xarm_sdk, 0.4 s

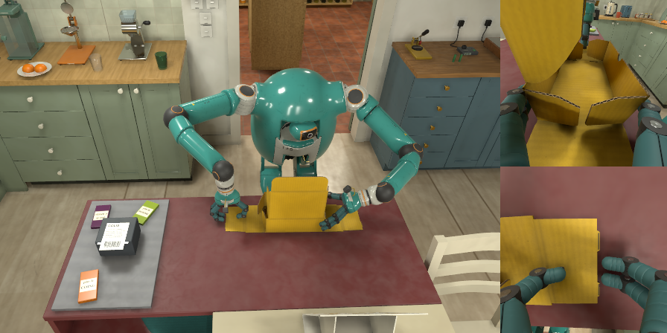R 500 -299 4, 1 8 -100, -3 -100 -8, 43, tips 0 -31 130, 12 30 131, -12 29 131. L 509 35 45, -4 -93 -38, -100 3 2, 126, tips 0 81 143, 12 -77 145, -12 -80 144. Base. Camera 1515 -277 1113, -76 4 -64, 5 100 0
right.set_servo_cartesian([499.6, -298.6, 3.5, -175.4, -0.6, -1.8])
right.set_gripper_position(292)
right.move_thumb(0.0, -30.7, 129.6)
right.move_index(11.5, 30.0, 130.6)
right.move_middle(-11.5, 29.5, 130.7)
left.set_servo_cartesian([508.9, 34.8, 45.0, 177.5, -67.9, -89.6])
left.set_gripper_position(850)
left.move_thumb(0.0, 81.1, 142.8)
left.move_index(11.5, -77.4, 145.0)
left.move_middle(-11.5, -79.8, 144.0)
base.move(0.0, 0.0, 0.0)

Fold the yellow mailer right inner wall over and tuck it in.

right.set_servo_cartesian([499.7, -287.4, -0.5, -175.6, -0.7, -1.6])
right.set_gripper_position(295)
right.move_thumb(0.0, -30.7, 130.0)
right.move_index(11.5, 29.6, 130.8)
right.move_middle(-11.5, 29.8, 130.8)
left.set_servo_cartesian([508.8, 34.6, 45.0, 177.7, -67.9, -89.8])
left.move_thumb(0.0, 77.3, 144.3)
left.move_index(11.5, -73.3, 146.8)
left.move_middle(-11.5, -78.9, 144.5)
